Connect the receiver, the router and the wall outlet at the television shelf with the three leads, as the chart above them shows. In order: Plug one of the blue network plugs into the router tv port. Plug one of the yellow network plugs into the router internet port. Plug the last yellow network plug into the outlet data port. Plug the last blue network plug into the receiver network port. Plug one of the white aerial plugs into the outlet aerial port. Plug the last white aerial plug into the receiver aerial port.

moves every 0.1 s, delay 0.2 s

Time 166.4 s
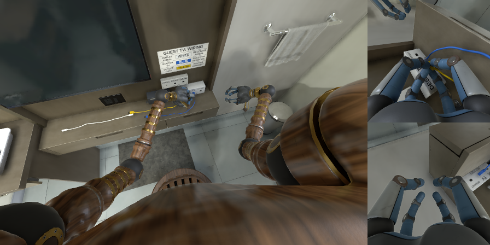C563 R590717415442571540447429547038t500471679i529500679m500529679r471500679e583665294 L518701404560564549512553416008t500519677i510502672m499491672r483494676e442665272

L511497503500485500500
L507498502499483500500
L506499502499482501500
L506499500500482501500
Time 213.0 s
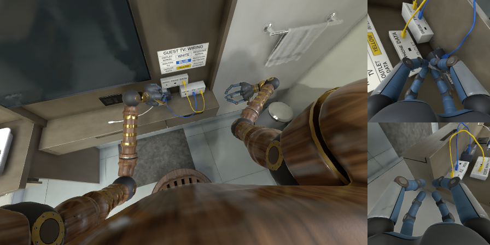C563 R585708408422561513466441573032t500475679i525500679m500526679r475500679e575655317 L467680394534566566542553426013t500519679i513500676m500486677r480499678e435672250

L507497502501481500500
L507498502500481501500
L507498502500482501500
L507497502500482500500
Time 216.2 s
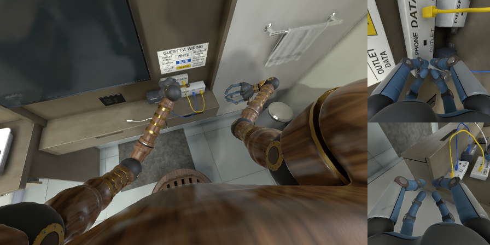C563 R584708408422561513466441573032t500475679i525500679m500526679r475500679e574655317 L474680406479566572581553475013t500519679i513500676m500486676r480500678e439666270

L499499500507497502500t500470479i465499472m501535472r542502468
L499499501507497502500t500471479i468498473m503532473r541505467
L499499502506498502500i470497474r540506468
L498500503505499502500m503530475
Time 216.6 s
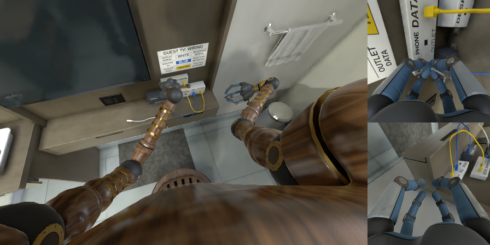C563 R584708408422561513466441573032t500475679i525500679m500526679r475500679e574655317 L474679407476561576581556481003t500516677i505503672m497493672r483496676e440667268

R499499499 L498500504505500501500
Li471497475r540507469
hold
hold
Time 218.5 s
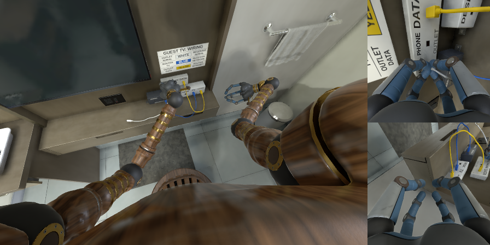C563 R584708408422561513466441573032t500475679i525500679m500526679r475500679e574656317 L474680408476555580579559484004t500516677i506503672m496493673r482496677e440668264

R473490480500500499500e488516474 L499499497t500502499i501500499m500498499r499501499
R465488475500499499500e488519465 L500499496t500506500i508499501m501492501r495501500
R461486472e487518463 L501497494t500510501i515498504m502487504r493502501
R459486471499499500500 L501493492i516497505m503485505r493503501
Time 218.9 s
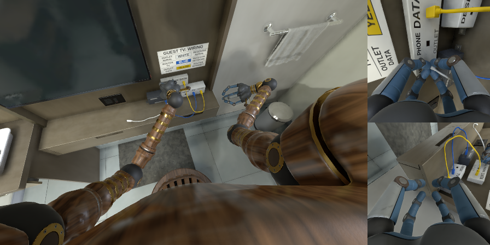C563 R573704400423563513465442574032t500475679i525500679m500526679r475500679e568663304 L474680407476554580579559484012t500521677i509503672m496489672r479496677e440668263

R458486471499499500500 L501488491500501500500t500505501i513498505m502488504r495503501
R458487472500499500500 L500483489500503500500t500501501i508498503m502492503
R458488473500498500500 L497480486499505500500t500498501i503499502m501498502r501501501
R456490475499498500500 L489483482499508500500t500497499i497499499m501502500r504500499
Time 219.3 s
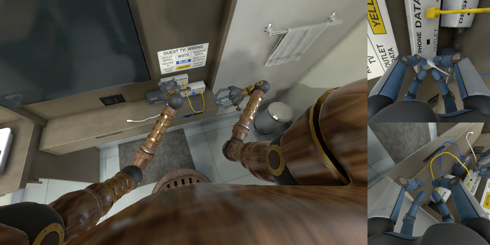C563 R557699389425565512463443574032t500475679i525500679m500526679r475500679e562670287 L475676404477554581579559483035t500529678i524501677m499475677r472499678e440669261

R454493477 L479489480498511501500t500487493i481500491m500519491r519500491
R453496479500499500500 L468498479498513501500t500498499i498500499m500502499r502500499
R452498481500499500500 L460505479498514501500t500490496i488500494m500513493r513500493
R451499483499499500500 L455510480499514501500t500506504i510500505m500490505r491500505
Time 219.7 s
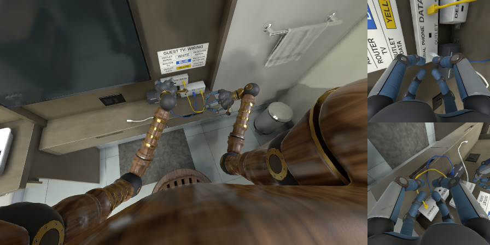C563 R538695379425566510461445574032t500475679i525500679m500526679r475500679e559673273 L469670397488556582575559470020t500521675i517500674m500482674r482500674e440672248

R452499483499499500500 L453512481498514501500t500499499i497500499m500503499r503500499
R452499483500499500500 L453513481498514501500t500507504i510500506m500490506r490500506
R452499484500499499500 L453512481498514501500t500503502i506500503r494500503
R451499485 L454513480498514501500
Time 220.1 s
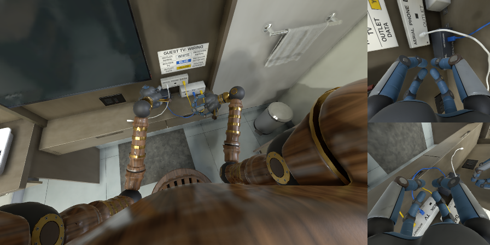C563 R517695372426567508460446574032t500475679i525500679m500526679r475500679e558674264 L450675388505559581566559453022t500522676i519500675m500481675r481500675e442674234

R451499486500499500500 L454512480497515501500
R451500486500499500500 L454512481497515501500
R451499488500499499500 L454512482497515501500
R451499489 L454513481497516501500
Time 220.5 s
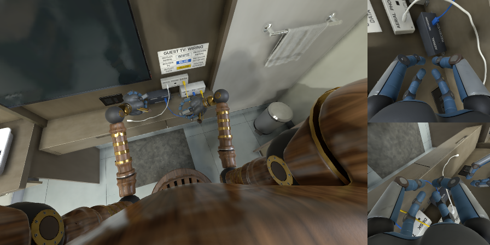C563 R495695365427568507458447574032t500475679i525500679m500526679r475500679e558674260 L430681380522561576553558438031t500525679i525500679m500475679r475500679e441674233

R451499489500500499500 L454512481497516501500
R451499490499499499500 L454512481497515501500
R451500492 L454512481497515501500
R451502495500500500500 L454512482497515502500
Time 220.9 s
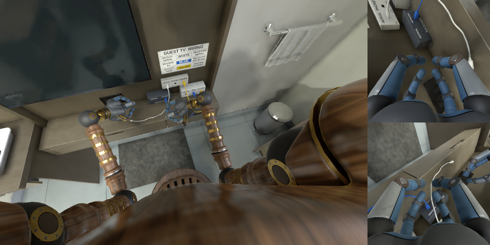C563 R473695361429570506456448573032t500475679i525500679m500526679r475500679e556674263 L410686371538564567536557426031t500526679i525500679m500475679r475500679e433673239

R451503498500500499500 L455512482497515502500
R451504500 L455512482497514501500e462490521
R451504502 L455512482496514501500
R451504502500499500500 L454512481497513502500
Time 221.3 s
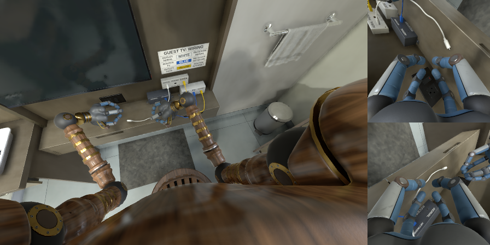C563 R448697359430571504454450574032t500475679i525500679m500526679r474500679e551673270 L388693362552567553515555418031t500526679i525500679m500475679r474500679e419670248

R452504502500499499500 L457511482497513502500
R458504502 L462509483497511502500
R465503502 L468507486498509501500
R476501502500500500500 L478505490498507501500
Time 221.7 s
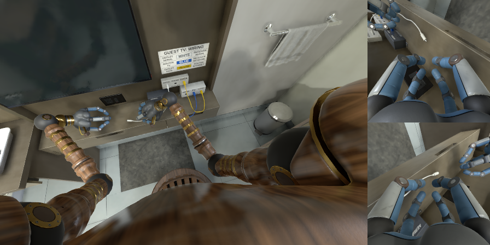C563 R427699360431572503453451573032t500475679i525500679m500526679r475500679e543671280 L369699353560569540498552414031t500526679i525500679m500475679r474500679e404664255

R486500501 L487502493
R495500501 L495501497499501502500
hold
hold
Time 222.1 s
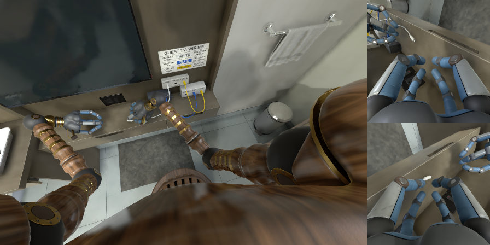C563 R419700360431572503452451573032t500475679i525500679m500526679r475500679e539669284 L362701350562570535491550414031t500526679i525500679m500475679r474500679e398661258

L502498500500500500500
hold
L501499499
R502499500
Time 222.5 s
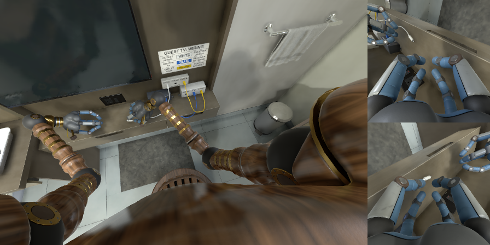C563 R419700361431572503453451573032t500475679i525500679m500526679r475500679e539669284 L362701350562570535491550414031t500526679i525500679m500475679r474500679e398661258

R503499500 L502499499
hold
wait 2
R497501499
R492504499
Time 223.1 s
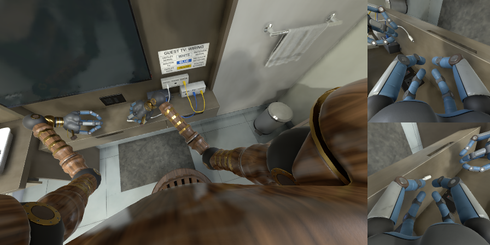C563 R419700361431572503453451573032t500475679i525500679m500526679r475500679e539669284 L362701350562570535491550414031t500526679i525500679m500475679r474500679e398661258

R486508500
R481511500
R480512499
R484512499
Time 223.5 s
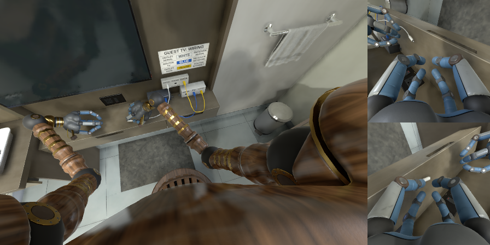C563 R414703361431572503453451573032t500475679i525500679m500526679r475500679e536668287 L362701350562570535491550414031t500526679i525500679m500475679r474500679e398661258

R490510500
R495509499t500502500i497500500m500497500r502500500
R498506498t500505500i495500500m500495500r504500500
R499503499i495500500r505500500
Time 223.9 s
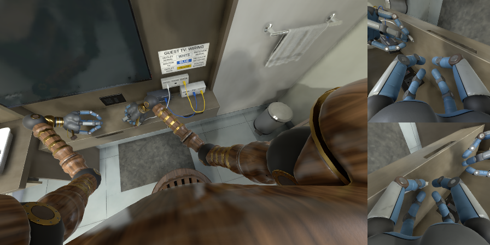C563 R408709361431572503452451573031t500475679i525500679m500526679r475500679e533667289 L362701350562570535491550414031t500526679i525500679m500475679r474500679e398661258

R500502500t500505500i495500500m500495500r505500500
R501501500t500504500i496500500m500496500r505500500
R501501499t500502499i495500498m500496498r504500498
Rt500504498i494500497m500494497r506500497
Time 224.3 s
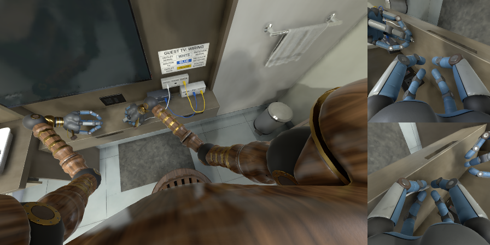C563 R407711361431572503453451573020t500481679i519500679m500520679r480500679e533667289 L362701350562570535491550414031t500526679i525500679m500475679r474500679e398661258

R502500496501498500500m500495498
R503499493501497500500t500503499i497500499
R505499487500495500500r503498499
R507499482500493500500
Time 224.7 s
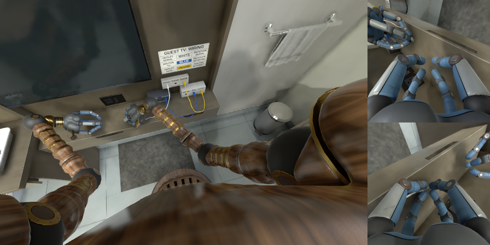C563 R407711360431572502451451572013t500482678i514500677m500515677r482502678e534667288 L362701350562570535491550414031t500526679i525500679m500475679r474500679e398661258

R508499481500492501500
R507498482500492500500
R505499486499494500500
R504499491500496500500 L501499500
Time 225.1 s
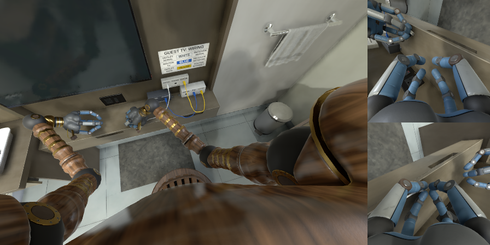C563 R410711353430572495444450566012t500482678i514500677m500514677r482502678e536669285 L362701350562570535491550414031t500526679i525500679m500475679r474500679e398661258

R503498495504498501500t500500499i503500500m500503500r501498499
R502497496508499503500t500496500i508500501m500508501r496498500
R501499495512500504500t500493501i511500502m500511502r493498501
R501500494514500504500t500493501
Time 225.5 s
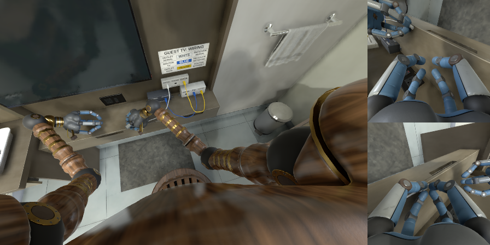C563 R411711349430571496442446560016t500481678i516500677m500516677r481501678e538670282 L362701350562570535491550414031t500526679i525500679m500475679r474500679e398661258

R501500496510500503500
Rt500499500
hold
Ri501500500
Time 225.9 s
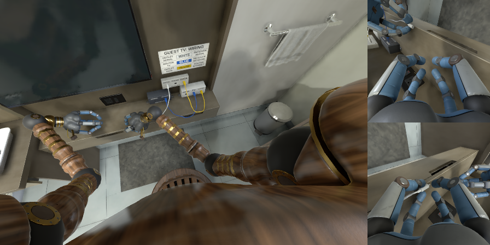C563 R411711348427568505444436552031t500474679i524500679m500525679r475500679e542671277 L362701350562570535491550414031t500526679i525500679m500475679r474500679e398661258

hold
R502500499503498502500
R503502498508496504500
R504503499511495505500t500505500i496500500m500495500r506500500
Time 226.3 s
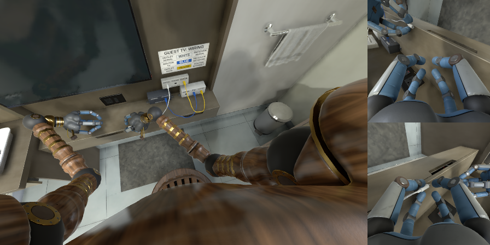C563 R411711348426567506444434550031t500475679i525500679m500525679r475500679e542671276 L362701350562570535491550414031t500526679i525500679m500475679r474500679e398661258

R504503499512495505500i493500500
R503503499509496504500t500505500i495500500m500495500r500500499
R502502499t500505500i495500500m500495500r498500499
Rt500501500i495500500m500495500
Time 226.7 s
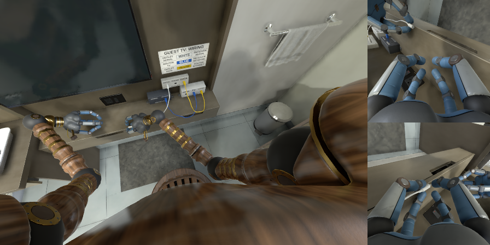C563 R412712348422561510445424536023t500479679i521500679m500521679r479501680e546673272 L362701350562570535491550414031t500526679i525500679m500475679r474500679e398661258

R501501499t500502499i496500498m500496498r508499498
R501501499t500502497i495500496m500495496r512499496
Rt500502498i497500497m500498497r509499497
Rt500504499i498500499m500498499r507498498
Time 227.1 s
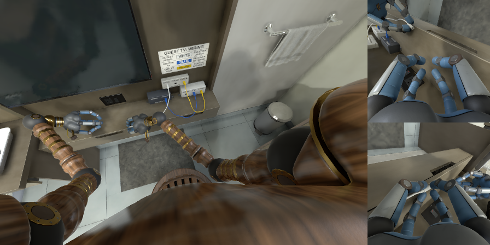C563 R412713348421561510446423534014t500482678i515500677m500515677r480502678e546673271 L362701350562570535491550414031t500526679i525500679m500475679r474500679e398661258

Rt500504499i500500501m500501501r503496500
hold
Rr503495499
R501497501r504495498
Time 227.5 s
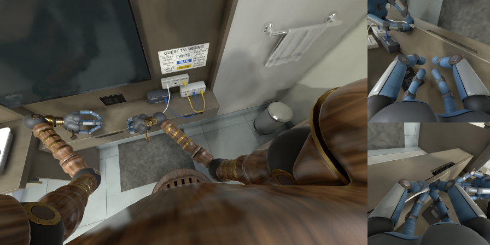C563 R412713348421561510446423534013t500482679i514500676m500515676r482503679e546673271 L362701350562570535491550414031t500526679i525500679m500475679r474500679e398661258

R501494502500501501500
R503489506499504501500
R505485510499506501500
R507484516498509501500
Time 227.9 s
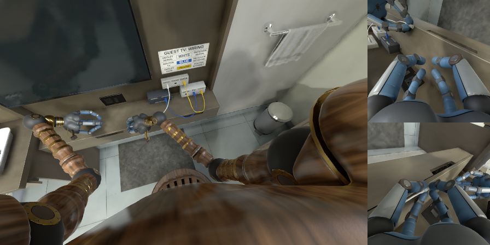C563 R412712348421560511447423536014t500481679i514500677m500515677r481502679e546673271 L362701350562570535491550414031t500526679i525500679m500475679r474500679e398661258

R510485524498513502500r504500498
R511492525497515502500t500504498r504498498
R512496527496517502500r505497498
R513497526496518503500
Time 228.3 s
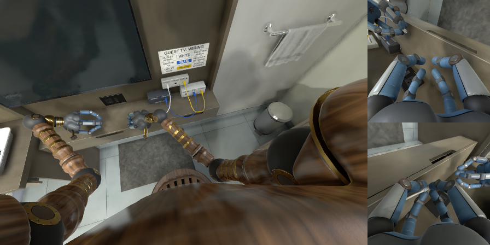C563 R416706358423559523456424548014t500481679i514500677m500515677r482503678e547673271 L362701350562570535491550414031t500526679i525500679m500475679r474500679e398661258

R514498523496518503500
R516499519496518502500
R517499516496518502500i499500500m500499500r506496497
R517498514496518502500t500504498i498500499m500498499r507496496
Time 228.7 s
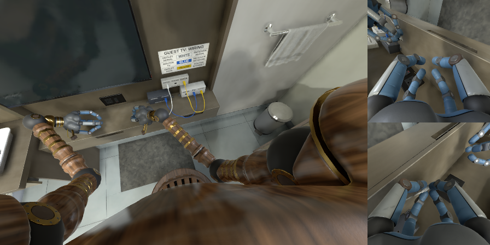C563 R421705368428559537472427562015t500480679i514500677m500515677r482503678e547673270 L362701350562570535491550414031t500526679i525500679m500475679r474500679e398661258

R517498512496518502500
R517499509496518502500t500505498m500498499r506496497
R518499507496518502500
R519498505496518502500
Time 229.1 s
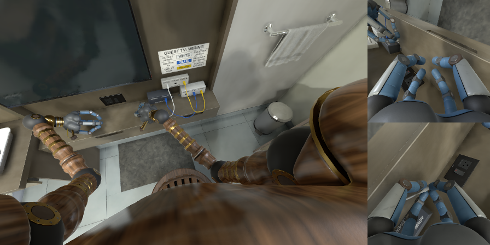C563 R429705375439560552493431572014t500480679i513500676m500514676r484503677e549673268 L362701350562570535491550414031t500526679i525500679m500475679r474500679e398661258

R519498504496518503500
R518499505495518503500
R518499507495518502500
R518498508496518502500
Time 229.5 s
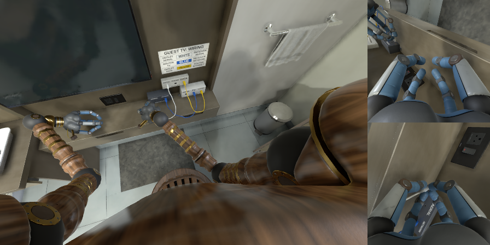C563 R438705379454562563518437575013t500480680i513500676m500513676r483503678e550673266 L362701350562570535491550414031t500526679i525500679m500475679r474500679e398661258

R517498509496518502500
R516498510496518502500
R515499511496518502500
R513502511497517503500
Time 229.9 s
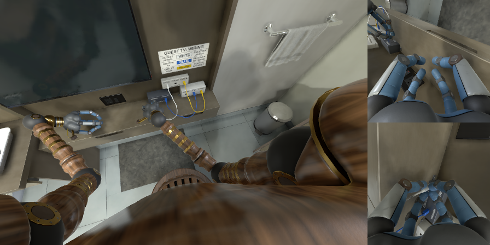C563 R445705382468565569538442572013t500480680i513500676m500513676r483503677e547673268 L362701350562570535491550414031t500526679i525500679m500475679r474500679e398661258

R509503512499516503500
R506502510500512502500
R504502506500508502500
R503500503500505501500m500501500r505495498
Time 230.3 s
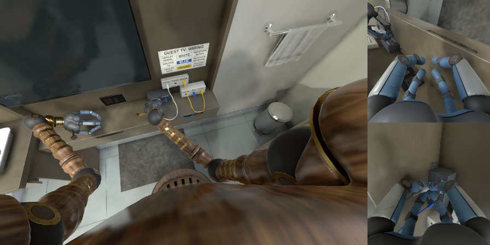C563 R451706388484566573558446561013t500480680i513500676m500513676r484503677e544672272 L362701350562570535491550414031t500526679i525500679m500475679r474500679e398661258

Rt500504498i501500501m500502501r503495499
R501499499
hold
Rr504496498
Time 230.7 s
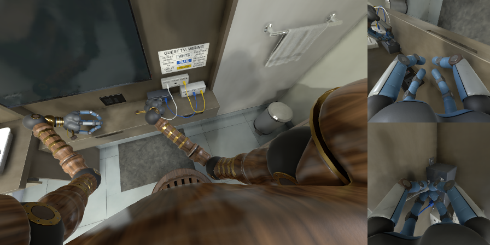C563 R451706389487566574562447558014t500480680i513500676m500514676r483503678e543672273 L362701350562570535491550414031t500526679i525500679m500475679r474500679e398661258

hold
hold
R501499502
R501499504
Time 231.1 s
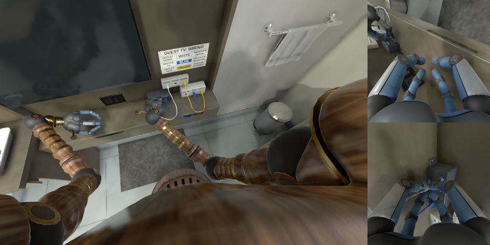C563 R451706389487566574561447558015t500480680i514500677m500515677r483503678e543672273 L362701350562570535491550414031t500526679i525500679m500475679r474500679e398661258

R500499505
R500499505
R500498505
R500498504
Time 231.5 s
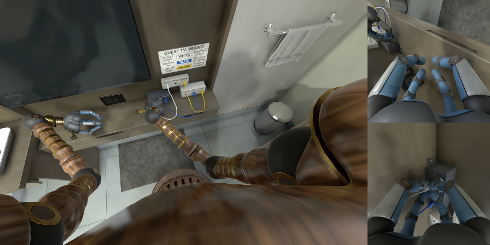C563 R451706391487566574561447558015t500480680i514500677m500515677r483503678e542672275 L362701350562570535491550414031t500526679i525500679m500475679r474500679e398661258

R500499502
hold
hold
Ri499500499m500499499r505496497
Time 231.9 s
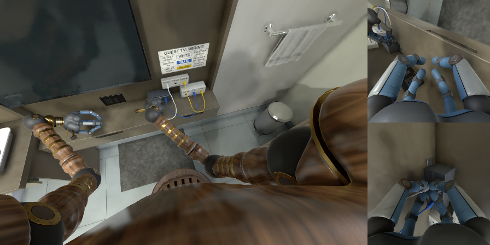C563 R451706392487566574561447558015t500480680i514500677m500515677r483502678e541671276 L362701350562570535491550414031t500526679i525500679m500475679r474500679e398661258

Rt499506497i497500498m500497498r509496495
R501499501502501501500t499514492i485500490m500485491r521495488
R501500500505502502500t499525484i472500478m500471479r534496475
R500500500507502502500t499532477i465501470m500465470r542495465
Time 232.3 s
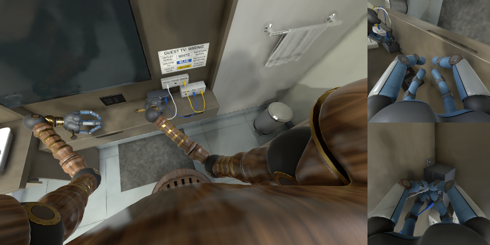C563 R451706392487565574562447558011t500481679i511499675m500512675r484503677e541671275 L362701350562570535491550414031t500526679i525500679m500475679r474500679e398661258

R500500501507502502500t499530479i467503472m501468473
R500500502505502501500t499529480i469504474m501470474r541493466
R499501504504501501500t499529480
R500501504503500501500t499529480
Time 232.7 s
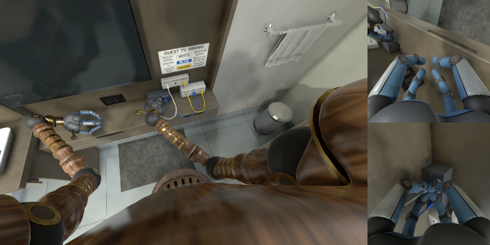C563 R450706393488558580565443551004t500483678i507496672m499507672r486504676e542672274 L362701350562570535491550414031t500526679i525500679m500475679r474500679e398661258

R500500503
hold
hold
R501500504503496501500
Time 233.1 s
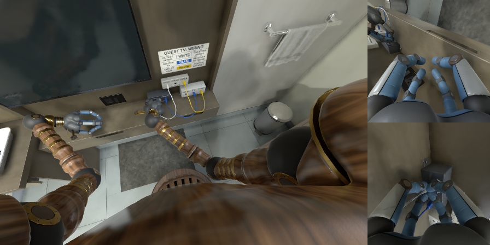C563 R450706393488557582565443550004t500483678i507496672m499507672r486504676e543672273 L362701350562570535491550414031t500526679i525500679m500475679r474500679e397661258

R502501505504493501500t499529480r541492466
R501500507
R500500508501498501500
R499500509t500530478r540496468
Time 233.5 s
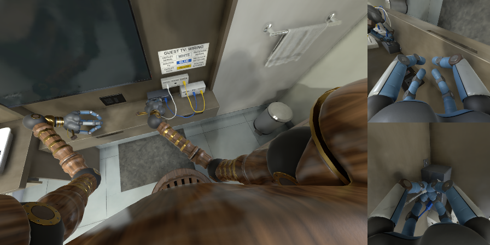C563 R450706394482554582562442552004t500483678i507496672m499507672r485504676e545673272 L362700351562570535491550414031t500526679i525500679m500475679r474500679e397661259

R498500510
R498500510
hold
hold
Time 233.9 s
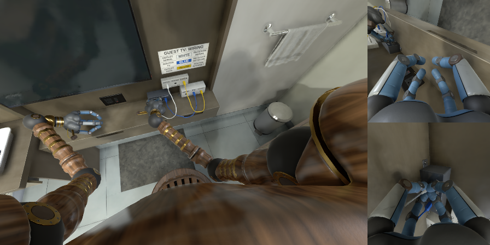C563 R450706395482554582562442552004t500483678i507496672m499507672r485504676e544672272 L362701351562570535491550414031t500526679i525500679m500475679r474500679e397661259

R500500502t500523485i476503482m501477482r532496477
R501500498500500500500t500508496i491501495m500491495r512499494
R501500498t500499500i501500500m499500500r499500500
Rt500499500m500501500
R501499498t500498499i502501499m500502499r499499499
R502499497t500498499i502501499m500502499r499499499
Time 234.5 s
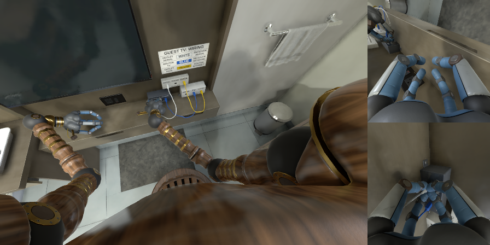C563 R450706394482554582562442552008t500481678i509495673m499508673r483505677e545673271 L362701350562570535491550414031t500526679i525500679m500475679r474500679e398661258

R502498495t500495500i508501502m500508502r495498500
R502496494t500490500i514503504m501514504r491497501
R503491493t500492501i515503505m501515505r491496502
R503486491i512503504m501512504
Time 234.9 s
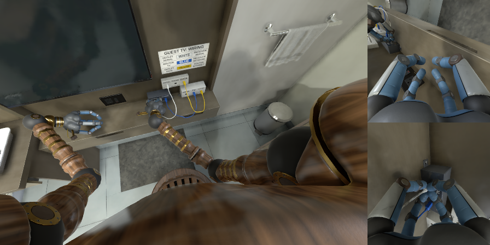C563 R451706392482554582562442552016t500478678i513496673m499513673r480504677e546673270 L362701350562570535491550414031t500526679i525500679m500475679r474500679e398661258

R504479486t500499501i507502503m500507503r496498501
R505474479i504501502m500504502
R505475469
R504477462m500502501
